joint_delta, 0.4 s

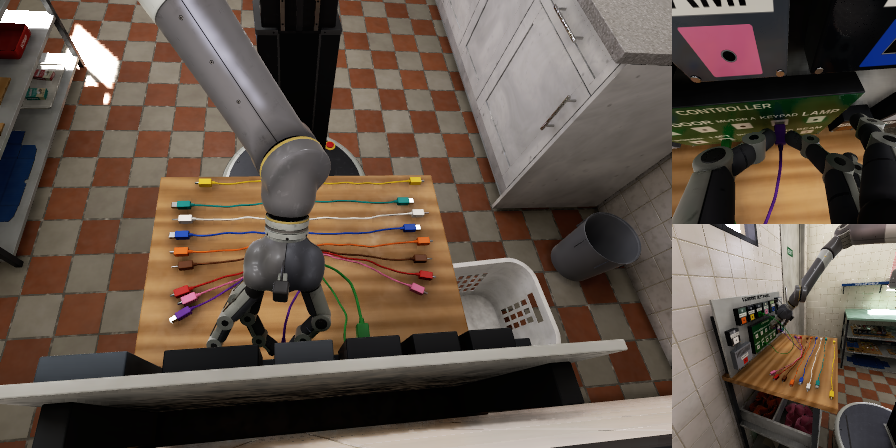R joints 46 73 45 104 43 -43 35, 745 -119 958, 67 -12 -73, -21 -98 -3, 11, tips 0 -23 175, 30 94 176, 0 11 177, -30 96 176. Torso joints 967. Camera 863 -119 1565, -45 17 -88, 16 98 11

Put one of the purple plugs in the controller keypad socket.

R498502500496499500500508t500496500i500502499m500505500r500501499
